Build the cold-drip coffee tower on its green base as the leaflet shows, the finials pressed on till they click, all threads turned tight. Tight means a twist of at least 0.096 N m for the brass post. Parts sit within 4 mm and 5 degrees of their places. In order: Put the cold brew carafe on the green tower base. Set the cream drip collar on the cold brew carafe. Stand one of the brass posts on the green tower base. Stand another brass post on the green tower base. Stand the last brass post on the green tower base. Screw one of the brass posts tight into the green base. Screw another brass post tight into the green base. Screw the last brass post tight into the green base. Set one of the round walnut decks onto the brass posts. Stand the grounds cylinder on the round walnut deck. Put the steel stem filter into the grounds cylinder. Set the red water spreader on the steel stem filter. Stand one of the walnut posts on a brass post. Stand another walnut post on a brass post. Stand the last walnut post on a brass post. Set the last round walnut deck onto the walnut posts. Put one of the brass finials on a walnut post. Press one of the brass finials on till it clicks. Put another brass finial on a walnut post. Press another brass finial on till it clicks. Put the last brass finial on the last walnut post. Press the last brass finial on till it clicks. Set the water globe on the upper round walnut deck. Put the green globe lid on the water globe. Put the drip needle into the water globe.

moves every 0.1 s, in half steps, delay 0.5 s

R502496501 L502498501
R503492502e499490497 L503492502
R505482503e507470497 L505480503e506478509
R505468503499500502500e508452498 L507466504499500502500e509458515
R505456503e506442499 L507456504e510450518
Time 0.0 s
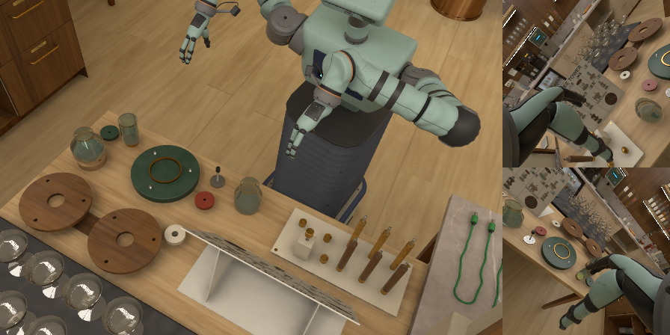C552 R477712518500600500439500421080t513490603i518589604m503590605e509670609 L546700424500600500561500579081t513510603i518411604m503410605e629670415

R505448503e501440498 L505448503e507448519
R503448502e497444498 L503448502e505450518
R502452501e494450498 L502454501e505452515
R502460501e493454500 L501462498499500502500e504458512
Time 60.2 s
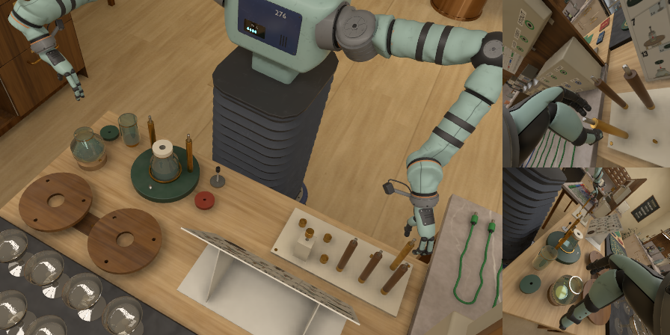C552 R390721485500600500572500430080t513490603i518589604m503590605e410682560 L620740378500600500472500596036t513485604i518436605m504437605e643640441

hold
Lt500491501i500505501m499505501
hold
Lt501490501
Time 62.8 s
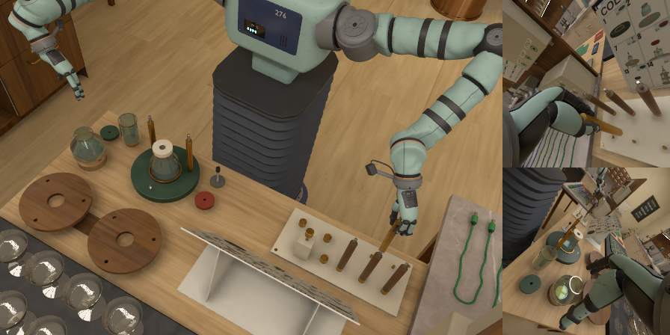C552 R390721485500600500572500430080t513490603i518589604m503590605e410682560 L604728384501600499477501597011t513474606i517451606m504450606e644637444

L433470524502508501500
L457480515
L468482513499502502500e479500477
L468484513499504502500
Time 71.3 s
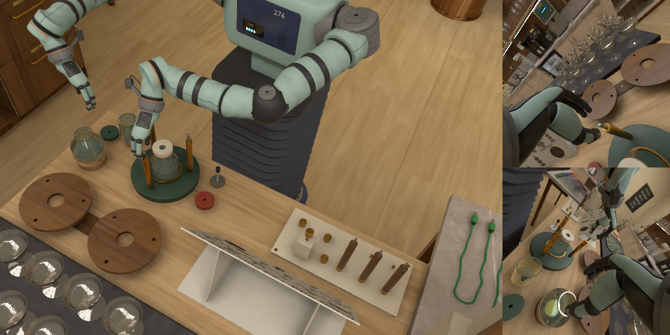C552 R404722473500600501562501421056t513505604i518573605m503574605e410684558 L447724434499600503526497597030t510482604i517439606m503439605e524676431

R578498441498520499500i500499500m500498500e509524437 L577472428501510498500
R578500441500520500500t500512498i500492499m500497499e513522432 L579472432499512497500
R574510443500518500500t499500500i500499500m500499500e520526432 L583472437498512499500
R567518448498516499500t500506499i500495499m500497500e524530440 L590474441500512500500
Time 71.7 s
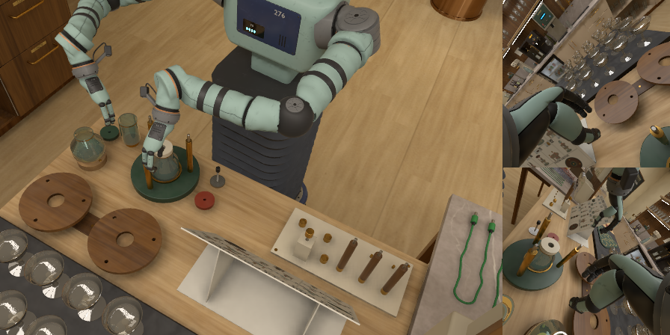C552 R421722459500600501549501413036t513517604i518565605m503567605e410687550 L459718417499600502534498594030t510482604i517439606m503439605e537672418

R549528465497512501500t500494501i500504501m500500501 L596484447500512500500
R529534481499500502500i500503500 L598492454500514500500
R512520493500460500500 L600496462499514497500
R504506500500418500500e503492473 L601502467499512497500
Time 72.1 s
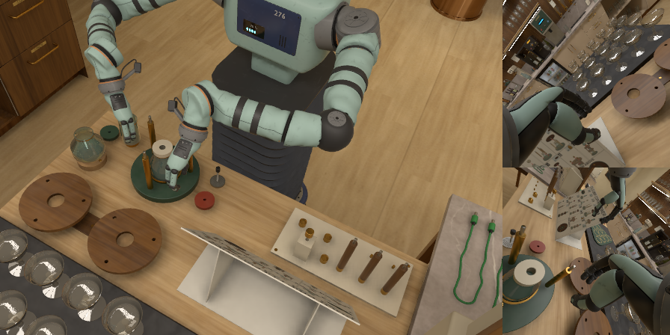C552 R438723445500600501535501406026t513522604i518559605m503562605e412693537 L476713401499600502542498591030t510482604i517439606m503439605e557670408

R499498502500402500500 L603510473500512500500
R499496502500400500500 L604514479500512500500
R500496500500398500500e517482428 L605516484500512500500
R502496501501398498500 L606514490500512500500
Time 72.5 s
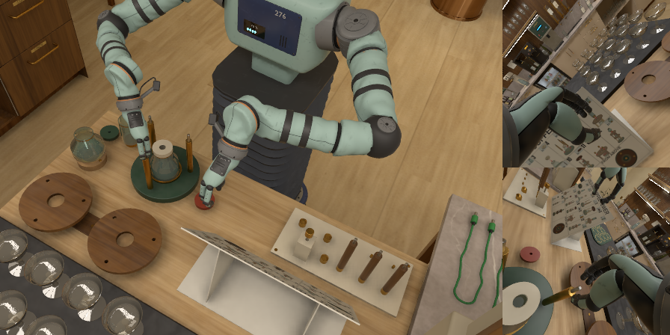C552 R447730437500600501535501406030t513518604i518561605m503562605e416699527 L497710389499600502551499586030t510482604i517439606m503439605e581669404

R502496501501398498500 L608514498500510500500
R501494503500398500500 L608514502501510498500
R500496504500398500500 L604514507501510498500
R499496502502398501500 L595516511500510500500
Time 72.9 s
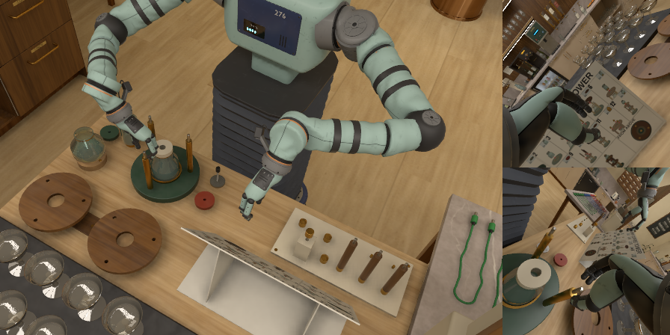C552 R447731437499600501589501454032t513517605i518562605m503562606e417695519 L520713383499600501559500580030t510482604i517439606m503439605e606667408

R499496502501398503500e542448430 L570524509500506500500
R499496502499404502500e534442443 L542528505501504498500
R497496501500442500500 L518518505
R496496502502482501500 L504504505500500500500
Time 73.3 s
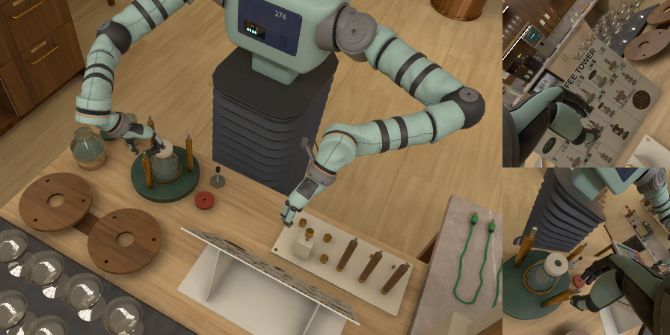C552 R447731437500600500595500530032t513517605i518562605m503562606e423689502 L544716382500600500566500575030t510482604i517439606m503439605e628660419

hold
hold
hold
hold
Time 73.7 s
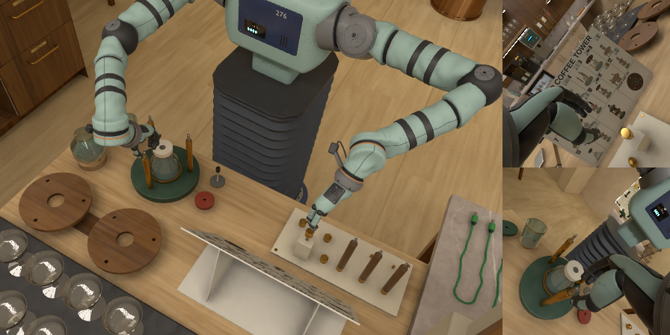C552 R447730437500600500552500586032t513517605i518562605m503562606e431679487 L558722383500600500570500572030t510482604i517439606m503439605e637652429

R500498504 L499496502
L496496502
hold
hold
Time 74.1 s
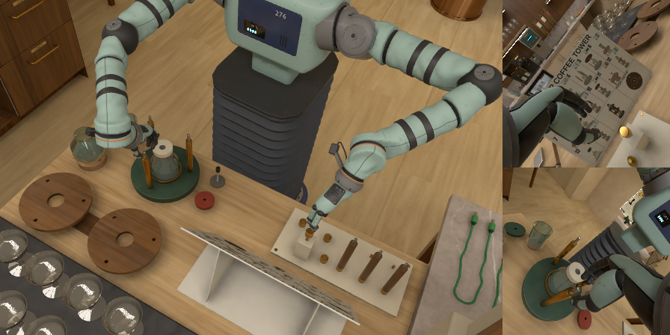C552 R447730437500600501549499587032t513517605i518562605m503562606e431677486 L558722384500600500570500572030t510482604i517439606m503439605e637652429

R500498504
hold
R498506503
R496520502498498499500e507506497
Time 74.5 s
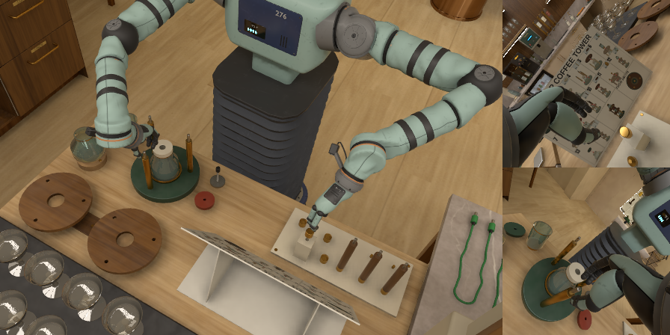C552 R447730437500600501549499587032t513517605i518562605m503562606e431677486 L557722383500600500570500572030t510482604i517439606m503439605e637652429

R496532502e509510496
R496536502
R498536503
R501530503
R499518502
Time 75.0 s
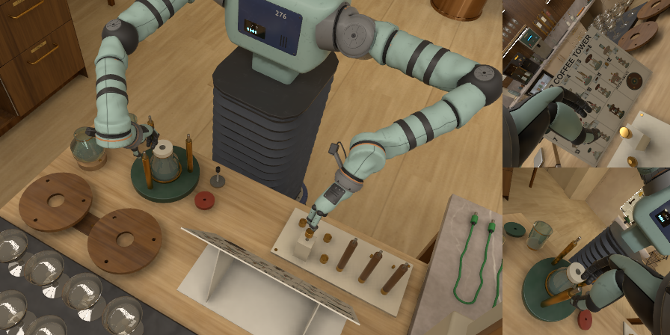C552 R447731437500600501549499587032t513517605i518562605m503562606e431678486 L557722384500600500570500572030t510482604i517439606m503439605e637652429

R501508503
R500500504
hold
hold
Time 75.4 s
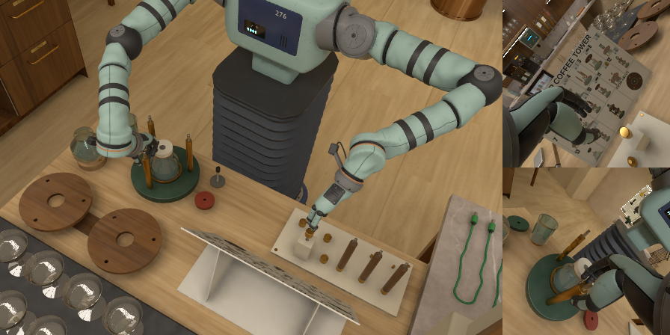C552 R446740437500600501548499588032t513517605i518562605m503562606e434682486 L557722383500600500570500572030t510482604i517439606m503439605e637652429

hold
Rt500503500i500498500m500497500
Rt500506500i500496500m500494500
hold
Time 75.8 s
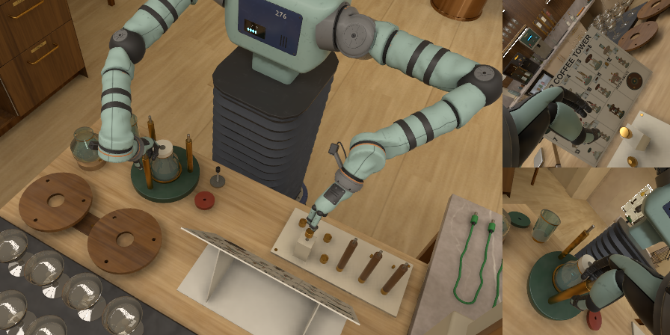C552 R446743437500600500548500588032t513517605i518562605m503562606e435684485 L557722383500600500570500572030t510482604i517439606m503439605e637652429

Rt500505500i500496500m500494500
Rt500504500i500496500m500494500
Rt500504500i500496500m500494500
Rt500504500i500496500m500494499
Rt500499500i500496501m500494500
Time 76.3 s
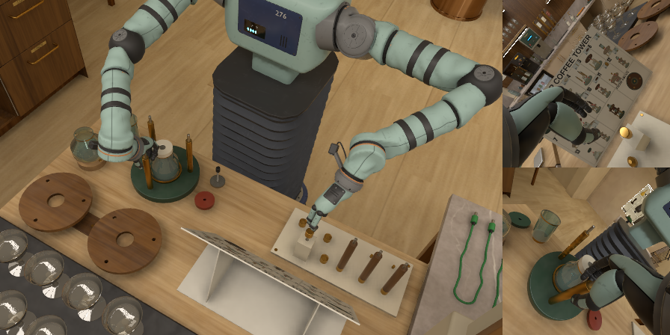C552 R446743437500600500548500587025t513520605i518559605m503558606e435684486 L557722383500600500570500572030t510482604i517439606m503439605e637652429

Ri500496500m500499499
Ri500495500
Ri500493500m500500499
Ri500496500
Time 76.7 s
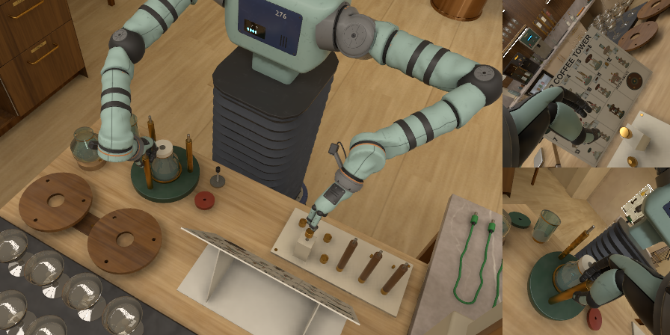C552 R446743437500600500548500587016t513525605i518555605m503551606e435684486 L557722383500600500570500572030t510482604i517439606m503439605e637652429

Rt500507498i500496498m500497499
Rt501514496i499493496m500495498
R499498502498508499500t501518494i499490495m500494497
R501496503498546499500t501514496i499491496m500495498
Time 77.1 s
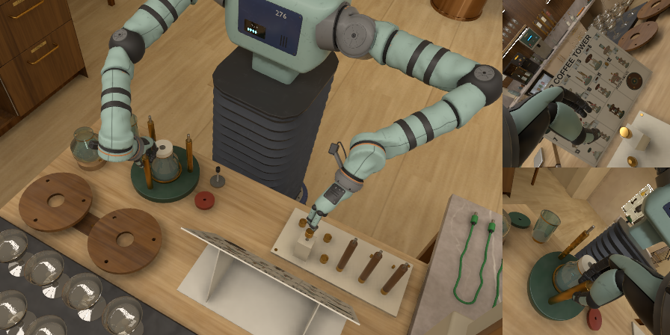C552 R446742437500600500548500587014t513523605i518550606m503550605e435684486 L557722384500600500570500572030t510482604i517439606m503439605e637652429

R501496503500584500500t501510497i500493497m501496498
R500496504500602500500
R500496504500606500500t501511497i499491497
R501496503499604497500t501513496m500494498
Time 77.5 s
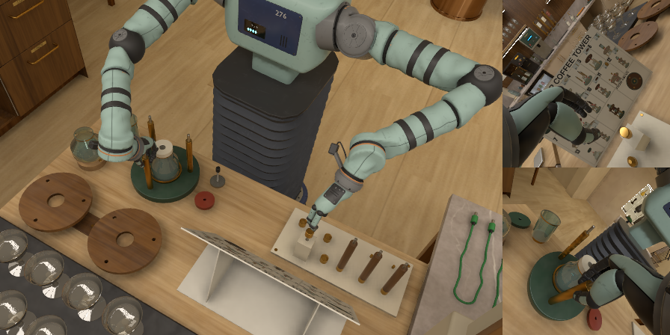C552 R446743437500600500549500587011t513526604i518549605m503550605e435684486 L557722383500600500570500572030t510482604i517439606m503439605e637652429

R501496503499604497500t502514495i499490496
R500496504498606499500
R498496503498606499500
R499496502498606499500t502514496
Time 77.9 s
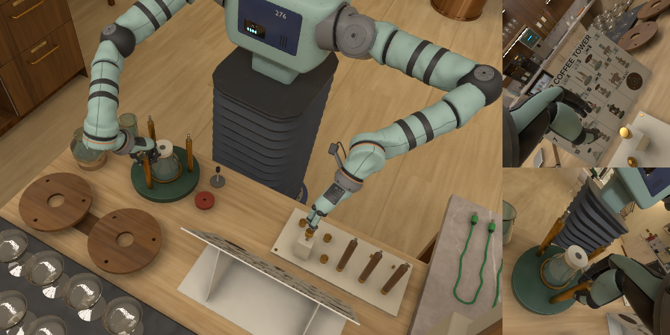C552 R446743437499600500591501540011t513526604i518549605m504550605e427686494 L557722384500600500570500572030t510482604i517439606m503439605e637652429

R499496502498604499500
R500496504498604499500
R500498504498604499500
R501498503498604499500m501493497
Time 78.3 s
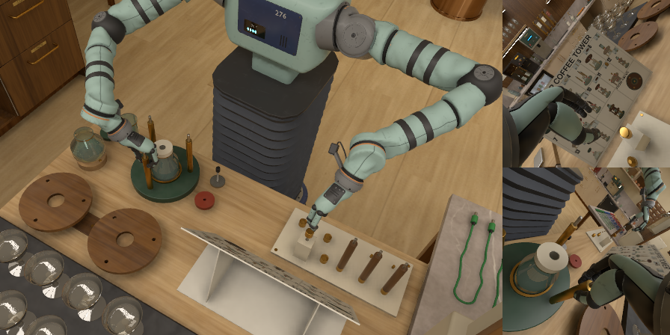C552 R447743437499600501592501462010t513527604i518549605m503550605e417690513 L557722384500600500570500572030t510482604i517439606m503439605e637652429

R501496503498606499500
R499496502497608501500
R499496502499606502500
R498496503502606501500
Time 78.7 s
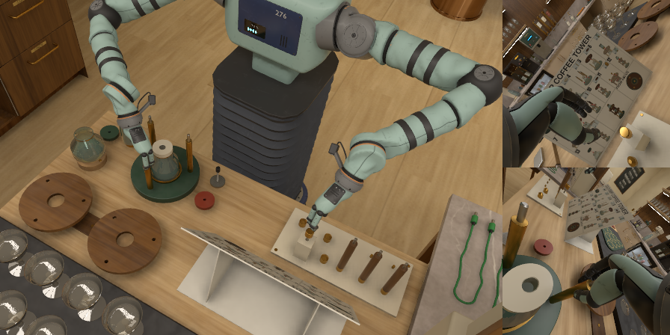C552 R447743437500600501536501407010t513527604i518550605m503550606e412689526 L557722383500600500570500572030t510482604i517439606m503439605e637652429

R498496503502606501500
R498496503501606503500
R499494502501598503500e630584448
R501496503502560504500
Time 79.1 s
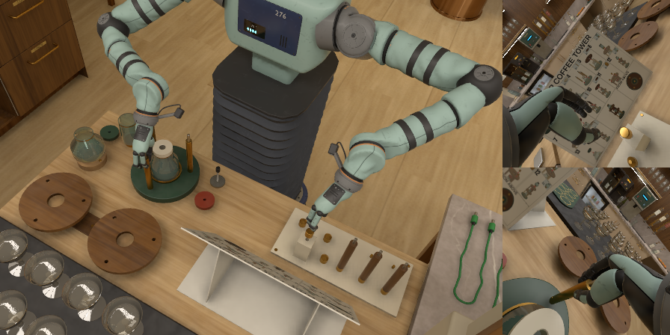C552 R447743437501600500457500410010t513527604i518550605m504550605e417698524 L557722383500600500570500572030t510482604i517439606m503439605e637652429

L500496504
R500496504
R500496504501500503500
hold
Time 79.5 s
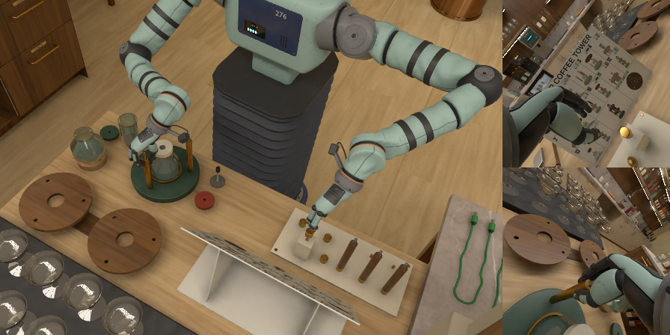C552 R446743436502600499405502468010t514526604i518549605m504549605e433712512 L557722383500600500570500572030t510482604i517439606m503439605e637652429

hold
R500496504500496500500t501511497i499493498m500495498
R500496504500486500500t500504499i500498499m500498499e481492507
R500496504499450502500t500499500i500501500m500501500e430464524
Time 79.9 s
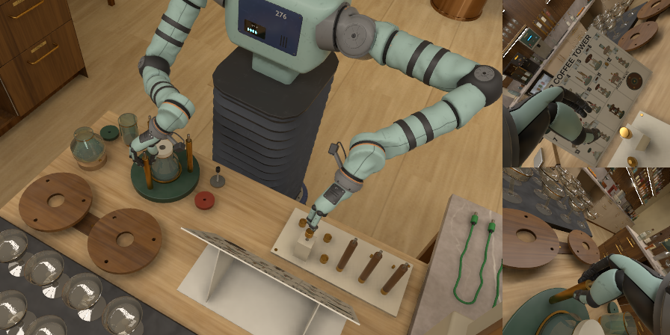C552 R446743437501600500401501485010t513526604i518549605m504549605e446720508 L557722384500600500570500572030t510482604i517439606m503439605e637652429

R502496504500414500500t500499500
R500496504500398500500t499498500i500501500m500502500
R500496504499394497500t499497500i500501500m500502500
R502496504499394497500t499495500i500504500m500506500
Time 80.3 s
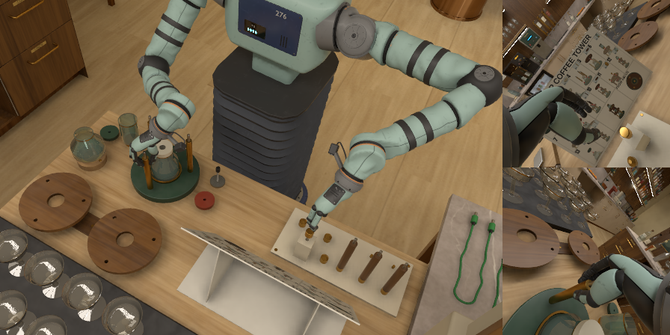C552 R447743437500600500402500483011t514526604i518550605m504549605e446720508 L557722383500600500570500572030t510482604i517439606m503439605e637652429

R502496504499394497500t500497500i499505500
R500496504499394497500t500499500
R498496503498394499500
R498496503498396499500
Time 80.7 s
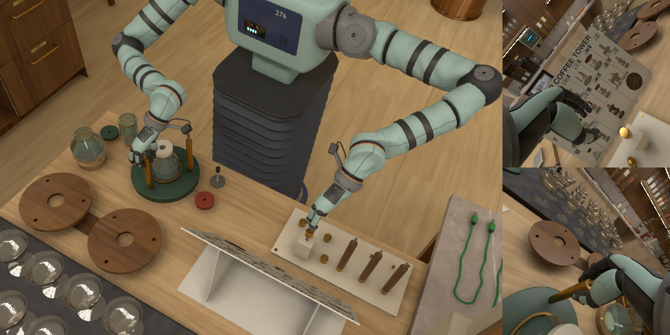C552 R447743437499600500431500427015t514524605i519552605m504551605e427708517 L557722384500600500570500572030t510482604i517439606m503439605e637652429

R496494502499398497500
R497494501499396497500
R500494500499396497500
R499494502499396497500
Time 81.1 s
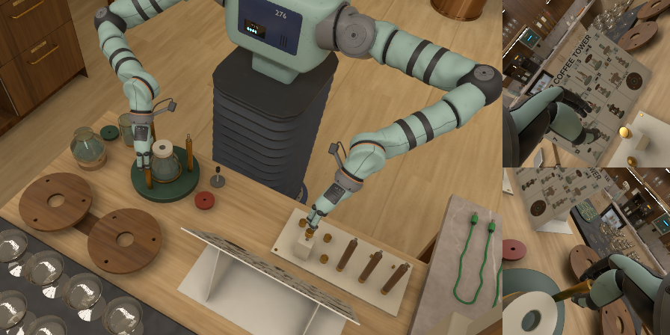C552 R447743437499600501506501400023t513521605i518557605m504557605e415695527 L557722384500600500570500572030t510482604i517439606m503439605e637652429

R499494502499394497500
R502496501500394500500
R502496501500394500500
R502496501500394500500
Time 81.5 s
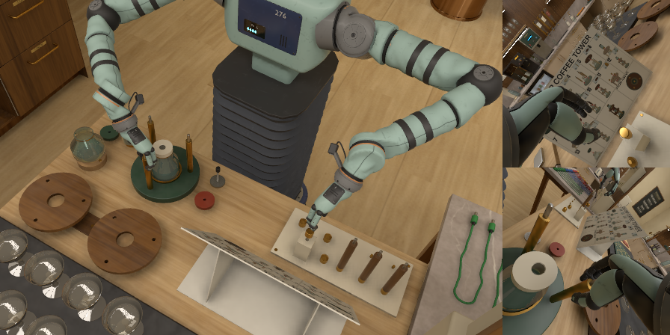C552 R446743438499600500575501434023t513521605i518558606m504557606e412687523 L557722384500600500570500572030t510482604i517439606m503439605e637652429

R502496501501396503500
R501496503501396503500
R499496502501402503500
R499496502501438503500e533484464
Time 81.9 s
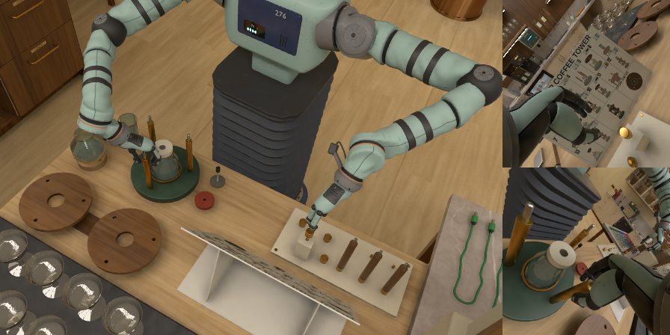C552 R446743438500600499600500508023t513522605i518558606m504557606e419688507 L557722384500600500570500572030t510482604i517439606m503439605e637652429

hold
R500496504500496500500
hold
Rt499504500i500497500m500497500
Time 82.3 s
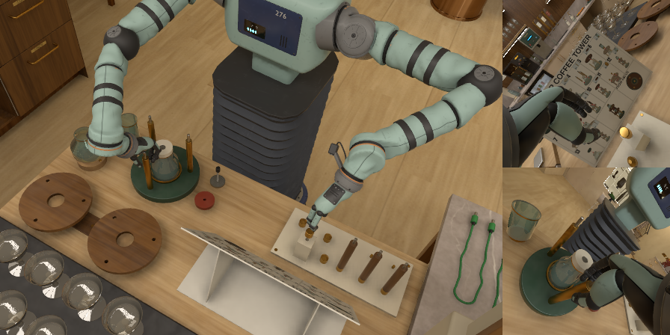C552 R446743437501600500564500577023t513522605i518558606m504557606e430684490 L557722383500600500570500572030t510482604i517439606m503439605e637652429

Rt499506500i500494500m500494500
hold
Rt500503500i500494500m500494500
Rt500499500i500494500m500494500
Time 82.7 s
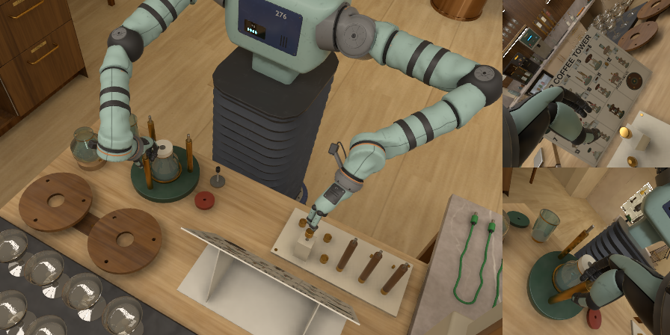C552 R446742437501600500549500587023t513522605i518558606m504557606e434682486 L557722384500600500570500572030t510482604i517439606m503439605e637652429

Ri500494500m500499500
Rt501508498i500496498m500498498
R499498502t501515496i500494497m500497498
R499498502500506500500t501518494i499493496m500496497
